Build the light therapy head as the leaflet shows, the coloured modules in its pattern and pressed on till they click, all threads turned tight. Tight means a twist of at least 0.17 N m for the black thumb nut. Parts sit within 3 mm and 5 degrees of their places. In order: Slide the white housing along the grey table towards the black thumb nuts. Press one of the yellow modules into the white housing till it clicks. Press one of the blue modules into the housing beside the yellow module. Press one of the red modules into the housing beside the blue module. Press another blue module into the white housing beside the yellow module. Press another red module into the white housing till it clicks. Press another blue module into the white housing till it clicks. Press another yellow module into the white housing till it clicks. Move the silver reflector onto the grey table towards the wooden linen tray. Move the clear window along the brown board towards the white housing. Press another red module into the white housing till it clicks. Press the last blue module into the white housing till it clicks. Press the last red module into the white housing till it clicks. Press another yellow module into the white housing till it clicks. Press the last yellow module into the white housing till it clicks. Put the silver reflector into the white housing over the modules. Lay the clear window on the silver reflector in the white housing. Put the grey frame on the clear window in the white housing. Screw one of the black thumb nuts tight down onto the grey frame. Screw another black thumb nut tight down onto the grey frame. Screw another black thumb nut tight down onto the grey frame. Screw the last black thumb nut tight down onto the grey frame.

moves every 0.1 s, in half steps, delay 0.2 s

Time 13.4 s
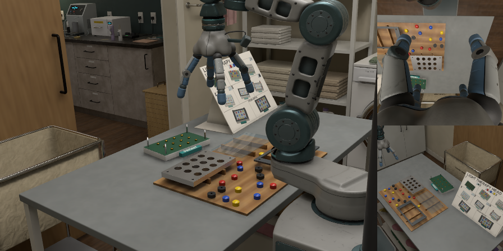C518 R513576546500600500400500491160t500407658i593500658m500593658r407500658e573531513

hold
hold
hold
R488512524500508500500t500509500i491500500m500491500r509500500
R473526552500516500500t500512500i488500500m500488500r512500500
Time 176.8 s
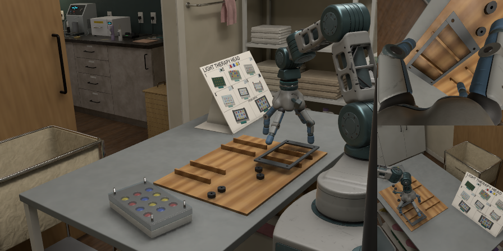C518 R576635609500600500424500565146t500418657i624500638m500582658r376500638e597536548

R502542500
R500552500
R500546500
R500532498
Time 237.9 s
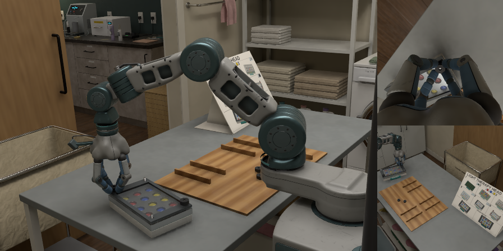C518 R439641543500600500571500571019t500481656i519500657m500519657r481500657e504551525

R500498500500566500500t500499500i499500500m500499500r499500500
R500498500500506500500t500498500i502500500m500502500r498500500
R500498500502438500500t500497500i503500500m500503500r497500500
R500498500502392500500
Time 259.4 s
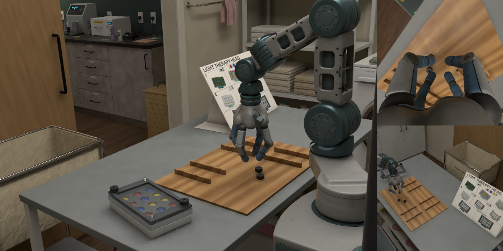C518 R542634572499600500420499560038t500471658i528500657m500528657r472500657e586530530

R506506501500502500500
R500500500
hold
hold
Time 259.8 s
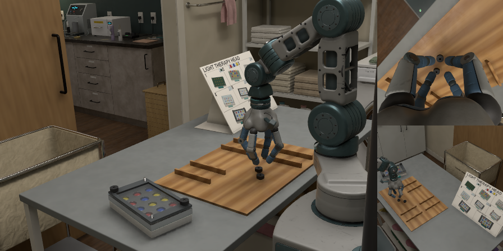C518 R547637573500600500418500557038t500471658i528500657m500528657r472500657e587530530

R500528500
R500556502e477506539
R500564502e476510545
R500552500500500500500e482512535
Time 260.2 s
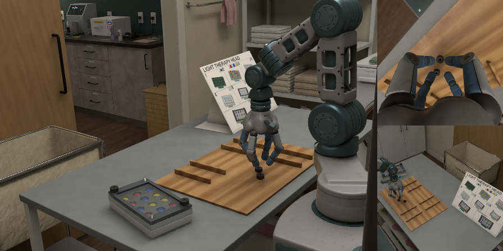C518 R547641573500600500418500558038t500471658i528500657m500528657r472500657e586530531

R500538498
R500526498t500505500i495500500m500496501r505500500
R500514500
Rt500506500i495500500m500496500r505500500
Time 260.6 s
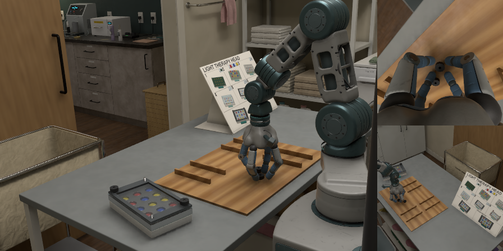C518 R547651574500600500418500558038t500471658i528500657m500528657r472500657e581532539

Rt500505500i495500500m500495500r505500500
Rt500505500i495500500m500495500r505500500
R500502500t500505500i495500500m500495500r505500500
Rt500505500i495500500m500495500r505500500
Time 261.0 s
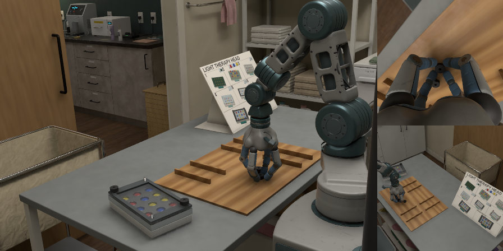C518 R547652574500600500418500558025t500478658i522500657m500523658r478500657e581532540

Rt500501499i499500499m500498499r501500499
Rt500505497i492500496m500492496r508500496
Rt500510495i485500492m500485492r515500492
R500498500500494500500t500512494i482500490m500482490r519500490
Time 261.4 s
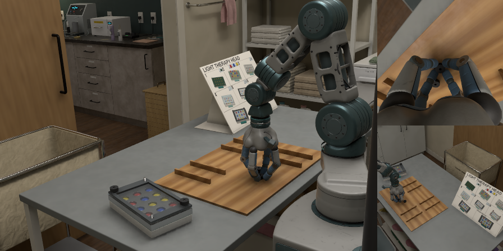C518 R547652574500600500418500558021t500481658i520500658m500520658r480500658e581532540

R500472500500458500500r518500491
R492444499500420500500i483500491m500483491
R461424491500402500500
R425420485500398500500
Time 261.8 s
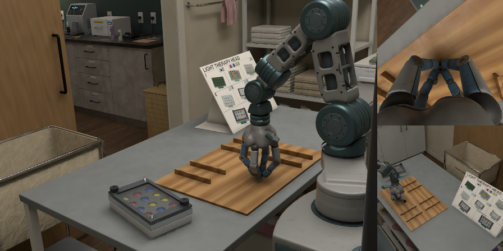C518 R547648574500600500408500540018t500482657i518500657m500519657r482500657e582532539

R394436482500398498500
R380454479500398498500
R372470476498398500500
R370480475498398500500
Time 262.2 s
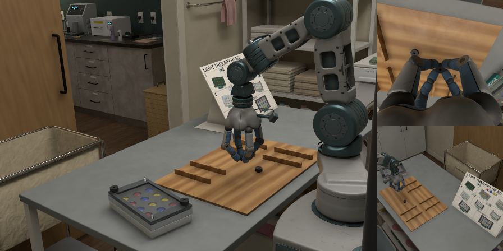C518 R531634571500600501405500468018t500482657i518500657m500519657r482500657e582531534

R370490475500398500500
R368496475500398502500
R370500475500398502500
R370500475502398502500e403536508
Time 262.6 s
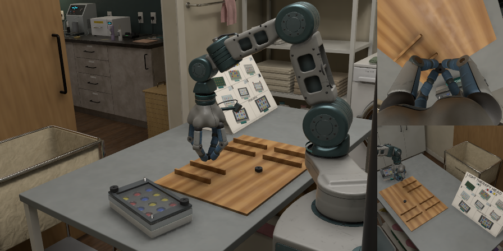C518 R503630566501600499452500412018t500482657i518500657m500519657r482500657e565533538

R370500475502400502500
R374502476502400502500
R386508480500398502500
R406516482500404502500
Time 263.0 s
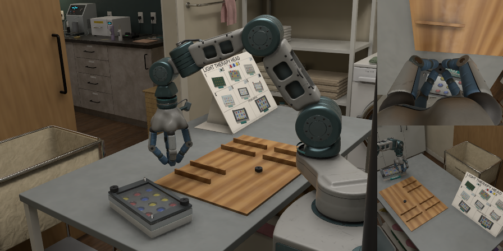C518 R476630561501600500524499403018t500482657i518500657m500519657r482500657e543540540

R443528490502440502500
R474534496502478502500
R494522501
hold
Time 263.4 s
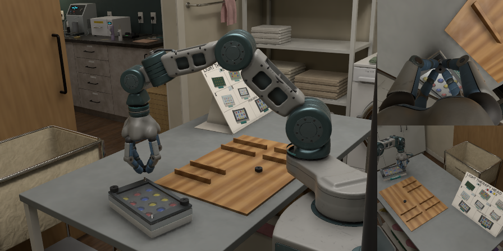C518 R459634557501600500571499430018t500482657i518500657m500519657r482500657e526549539

R502500500
hold
hold
R500504502500464500500
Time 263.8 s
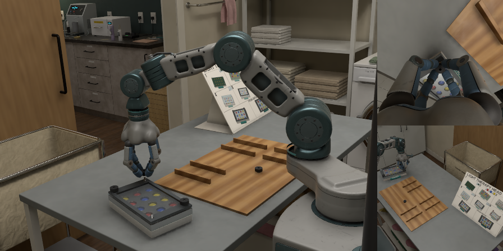C518 R459636557500600500571500430018t500482657i518500657m500519657r482500657e525550539

R500508502500432500500
R500510502500446500500
R500508500
R500508500
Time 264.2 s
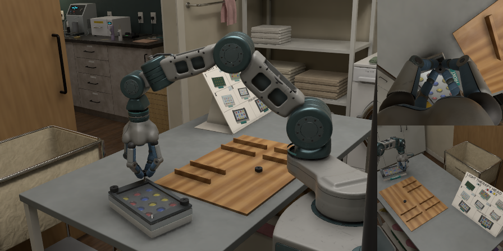C518 R459637558500600500589500454018t500482657i518500657m500519657r482500657e525550539

R500508500
R502506500
hold
hold
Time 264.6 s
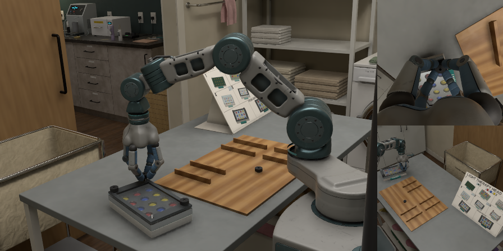C518 R459639558500600500590500457018t500482657i518500657m500519657r482500657e525551540

hold
R500504500
R500508500500508500500t500510495i485500492m500485492r517500491
R500506500500548500500
R500500500500594500500t500509496i485500493m500485493r516500492
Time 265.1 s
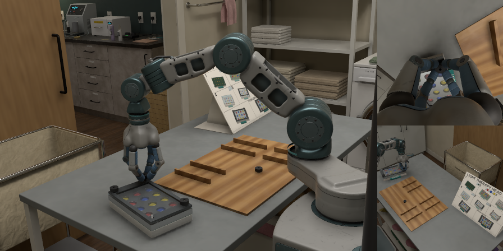C518 R459639558500600500590500457018t500482657i518500657m500519657r482500657e525551540

R502498500500618500500m500486493e502498500
R502498500500624500500i486500493
R502498500500624500500r515500492
R500500500500624500500
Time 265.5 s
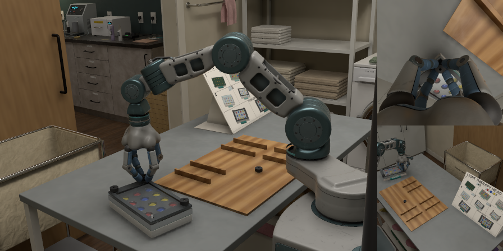C518 R459640558500600500553500415018t500482657i519500657m500519657r482500657e524550540

R500500500500622500500
R500498500500622500500
R500498500500622500500
R500500500500624500500
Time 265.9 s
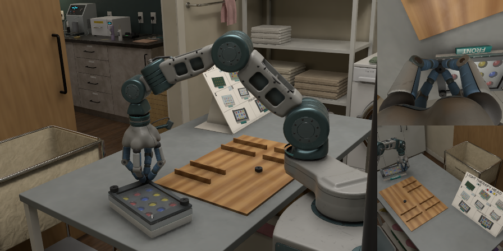C518 R459640558500600500467500406018t500482657i519500657m500519657r482500657e524549539

R500498500500624500500e498500500
R500498500498624500500
R500498500498622500500
R500500500500622500500
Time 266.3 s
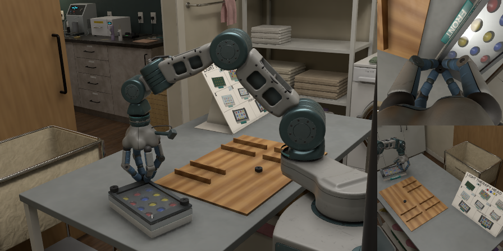C518 R459640558500600500405500467018t500482657i519500657m500519657r482500657e523548538

R500500500500624500500
R500498500500624500500
R500498500500624500500
R500498500500622500500
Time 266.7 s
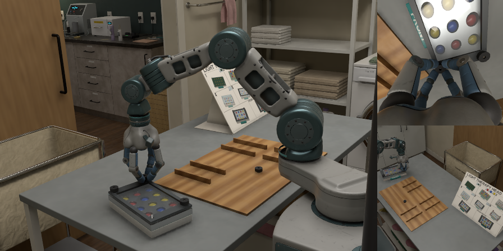C518 R459640558500600500415500553018t500482657i519500657m500519657r482500657e522547537

R500498500500622500500
R500500500500624500500e499498496
R500500500500624500500
R500498500500622500500
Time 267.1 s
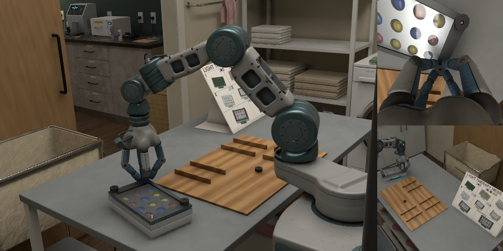C518 R459640558500600500489500599018t500482657i519500657m500519657r482500657e521545536

R500500500500624500500
R500500500500624500500
R500498500500622500500
R500498500500616498500t500507497i489500495m500490496r511500495
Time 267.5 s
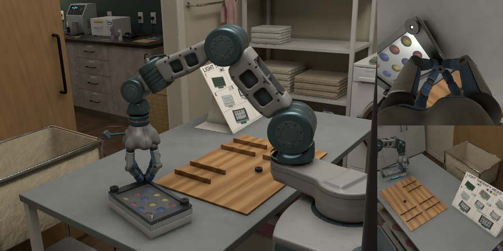C518 R459640558500600500571500570018t500482657i519500657m500519657r482500657e520544535

R500498500500584500500t500502499i496500498m500496498r504500498e498498498
R500500500502540500500t500499500i501500500m500501500r499500500
R502500500502470500500t500497500i503500500m500503500r497500500
R500500500500410500500t500495500i505500500m500505500r496500500
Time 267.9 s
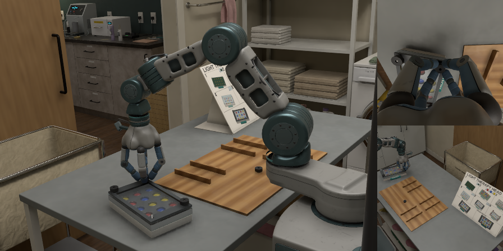C518 R459640558500600499600500499019t500482657i519500657m500520657r481500657e519543533

R500500500500382500500
R502500502500378500500m500502500
R500498500500376500500t500498500m500501500r498500500
R500500500500376500500i501500500
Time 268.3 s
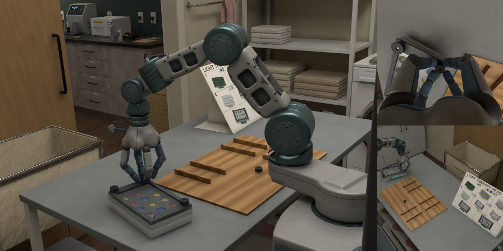C518 R459640558500600500589500546028t500477657i523500657m500524657r477500657e520544534

R500500500500376500500
R500500500500378500500r499500500e508510512
R500500500500378500500
R502500500500378500500
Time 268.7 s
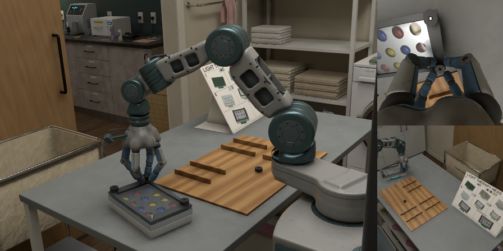C518 R459640558500600500519500598031t500475657i525500657m500525657r475500657e521545535

R500500500500376500500
R500500500500376500500
R502500500500378500500
R500500500500378500500
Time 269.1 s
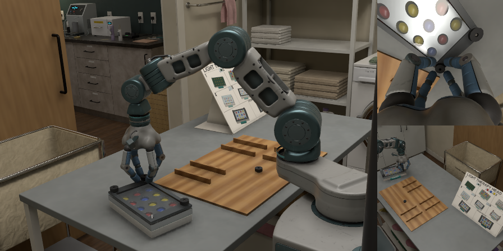C518 R459640558500600500435500576031t500475657i525500657m500525657r475500657e522546537

R500500500500376500500
R500500500500376500500
R500500500500378500500
R500500500500378500500e505512507
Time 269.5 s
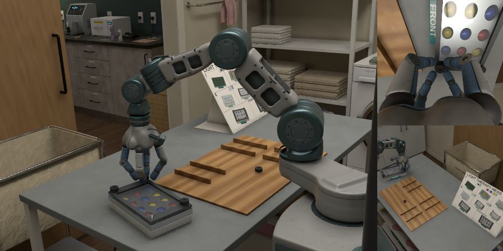C518 R459640558500600500400500497031t500475657i525500657m500525657r475500657e523547538

R500500500502376500500
R502500500502376500500
R498500498500378500500
R498500500500378500500
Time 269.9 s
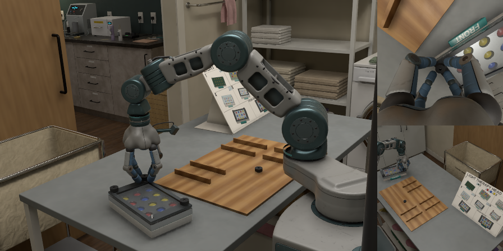C518 R459640558500600500440500420031t500475657i525500657m500525657r475500657e524549539

R500498502500378500500
R502498500500378500500
R500500498500376500500
R500500500500382500500t500505500i496500500m500495500r505500500
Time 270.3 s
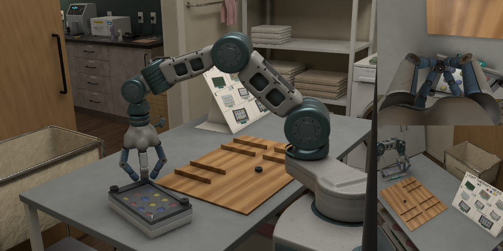C518 R459640558500600500525500403031t500475657i525500657m500525657r475500657e524550539

R500500500500416500500
R500500500500454502500t500505500i496500500r505500500e503508505
R500500500500482502500t500505500i496500500m500495500r505500500
Rt500499500i495500500m500500501r505500500
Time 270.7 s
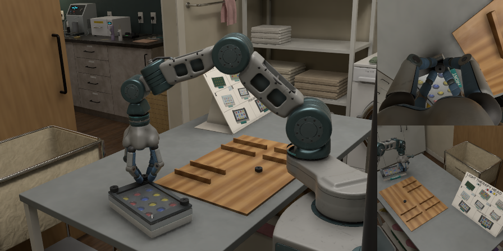C518 R459640558501600500586499450024t500478657i522500657m500522657r478500657e524551540

R500500500500500500500t500499500i495500500m500501500r500500499
Rt500505498i495500498m500494497r506500497
Rt500509496i490500494m500488494r512500494
R500502500500526500500i490500494
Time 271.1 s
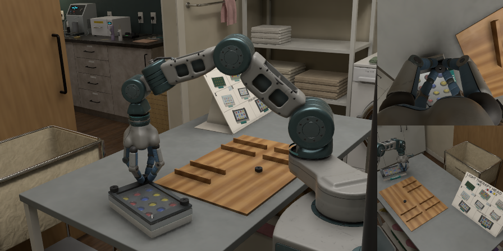C518 R459640558500600500590500457023t500479658i520500658m500521658r480500658e525551540

R500500500500574500500m500489495
R500500500500610500500t500507497i490500495m500488495r512500494
R500500498500622500500t500508496i488500494m500487494r513500493
R500500498500624500500t500509496i487500493m500485493r515500493
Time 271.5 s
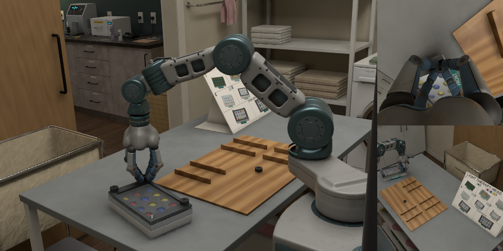C518 R459640558500600500578500437019t500481657i519500657m500519657r481500657e525551540

R500500500500624498500t500510496i486500493
R500498500500622498500r515500493e496502499
R500500500500622500500
R500500500500624500500
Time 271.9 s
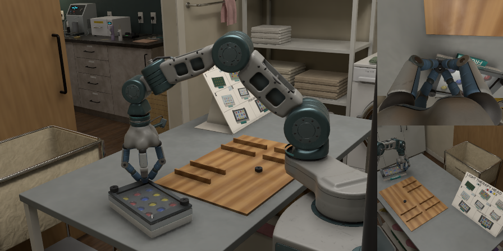C518 R459640558500600500499500400018t500481657i519500657m500519657r481500657e524549539

R498500500500624500500
R498500500500624500500
R498500500500622500500
R498500500500622500500
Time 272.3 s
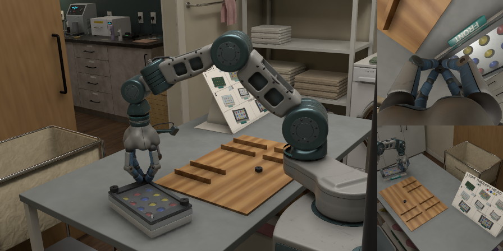C518 R459640558500600500422500438018t500482657i519500657m500519657r481500657e523549539

R498500500500624500500
R500500500500624502500
R500500502500622502500
R500500502500622500500e498498500
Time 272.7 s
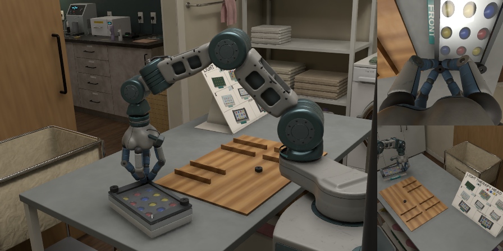C518 R459640558500600500403500523018t500481657i519500657m500519657r481500657e522547537

R500500502498624500500
R500500502500624500500
R500500502500624500500
R500500502500624500500t500510495i487500494m501485493r516500492
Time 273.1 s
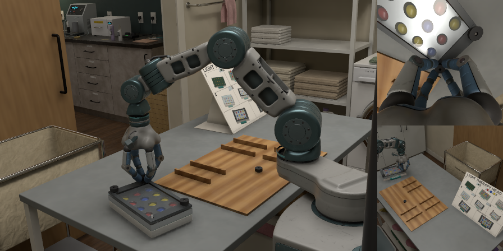C518 R459640558500600500457500590018t500481657i519500657m500519657r481500657e521546537

R500500502500624502500
R500500500502622500500
R500500500500622500500
R500500500500624500500e499498496
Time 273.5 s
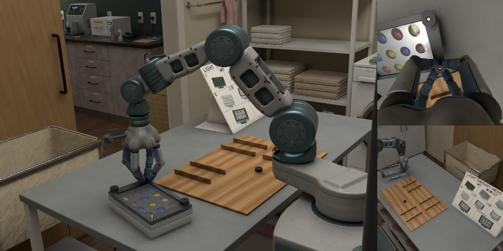C518 R459641558500600500544500590018t500482657i519500657m500519657r481500657e520545536

R502500500500624500500
R502500500500602500500t500505498i494500497m501492496r508500496
R500500500500564500500t500501500i499500500m500501500r499500500
R500498500500504500500t500498500i502500500m500502500r498500500
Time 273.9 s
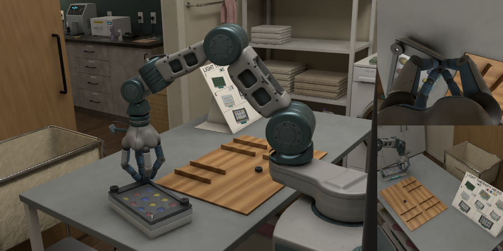C518 R459641558500600500598500522018t500482657i519500657m500519657r481500657e520544534

R500498500500436500500t500496500i504500500m500504500r496500500
R500500500500392500500t500496500i504500500m500504500r496500500
R500500500500378500500t500497500
R500500500500376500500t500498500i502500500m500502500r498500500
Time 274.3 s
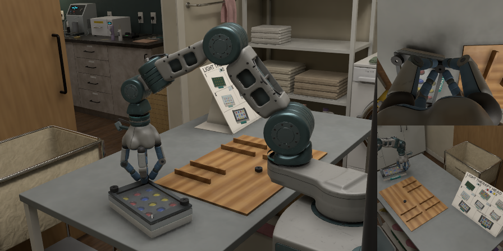C518 R459640558500600500599500515024t500479657i521500657m500522658r478500658e519543534

R500498500500376500500
R500500500500376500500t500499500i501500500
R500500500500378500500t500499500i501500500e510508510
R500500500500378500500
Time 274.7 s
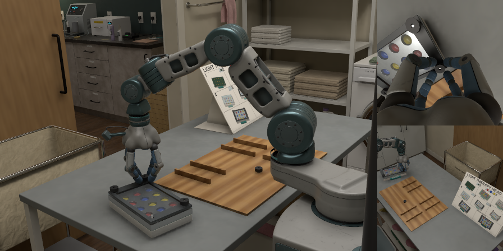C518 R459640558500600500550500586030t500476657i524500657m500525658r475500658e520544535

R502500500500376502500
R500500500500376500500
R500500500500378500500
R500500500500378500500
